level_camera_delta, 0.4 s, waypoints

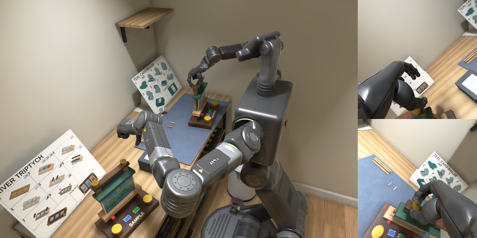R 48 742 1322, 1 100 0, -93 1 36, 19, tips 16 29 125, 24 63 125, 6 64 125, -10 41 57, -22 42 51. L -248 683 806, -21 96 16, 75 26 -60, 55, tips 15 -12 124, 24 -82 125, 7 -82 125, -10 -40 66, -22 -39 60. Base. Camera 1860, -4 59 80, 100 7 0

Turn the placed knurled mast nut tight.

R498500500500602501485t502512497i499494498m500493498r500501499l501499501 L500500500500500500501t500500500i500500500m500499500r500500500l500500500 B500500500
